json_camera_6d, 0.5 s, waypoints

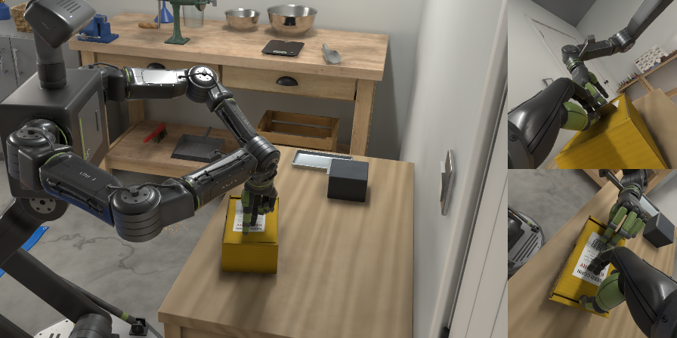R -14 131 1396, -15 96 24, 13 -23 96, 49, tips 15 13 124, 24 77 126, 6 77 124, -10 40 66, -21 39 60. L -5 84 1490, -5 88 -47, 1 47 88, 0, tips 16 -41 124, 24 -54 125, 6 -54 125, -10 -41 61, -21 -40 55. Base. Camera 871, 3 -88 -47
{"right": {"position": [-0.014, 0.131, 1.396], "rotation": [-0.980, -0.174, 0.096, 0.135, -0.226, 0.965], "gripper": 0.049, "thumb": [0.015, 0.013, 0.124], "index": [0.024, 0.077, 0.126], "middle": [0.006, 0.077, 0.124], "ring": [-0.010, 0.040, 0.066], "little": [-0.021, 0.039, 0.060]}, "left": {"position": [-0.005, 0.084, 1.490], "rotation": [-0.999, -0.040, 0.031, 0.008, 0.470, 0.882], "gripper": 0.000, "thumb": [0.016, -0.041, 0.124], "index": [0.024, -0.054, 0.125], "middle": [0.006, -0.054, 0.125], "ring": [-0.010, -0.041, 0.061], "little": [-0.021, -0.040, 0.055]}, "base": [0.000, 0.000, 0.000]}

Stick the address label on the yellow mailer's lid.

{"right": {"position": [-0.015, 0.139, 1.398], "rotation": [-0.977, -0.185, 0.103, 0.142, -0.211, 0.967], "gripper": 0.060, "thumb": [0.015, 0.013, 0.124], "index": [0.024, 0.087, 0.125], "middle": [0.007, 0.091, 0.128], "ring": [-0.010, 0.040, 0.065], "little": [-0.021, 0.039, 0.060]}, "left": {"position": [-0.003, 0.079, 1.487], "rotation": [-0.999, -0.034, 0.018, 0.000, 0.464, 0.886], "gripper": 0.000, "thumb": [0.015, -0.040, 0.124], "index": [0.024, -0.055, 0.125], "middle": [0.006, -0.055, 0.125], "ring": [-0.010, -0.040, 0.062], "little": [-0.021, -0.040, 0.055]}, "base": [0.000, 0.000, 0.000]}
